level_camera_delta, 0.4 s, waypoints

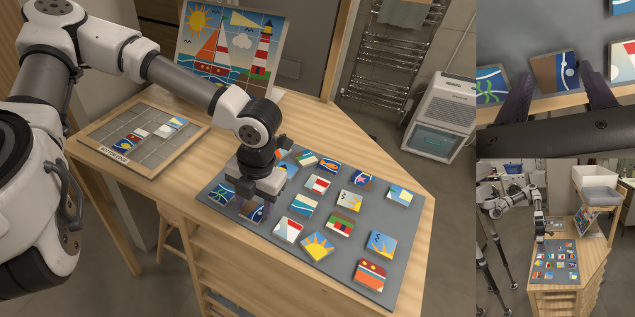R 30 511 380, 0 100 -1, 84 0 -54, 54. Base. Camera 539, 0 69 72, 100 1 0

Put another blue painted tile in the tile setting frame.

R500502500501500500490 B500500500
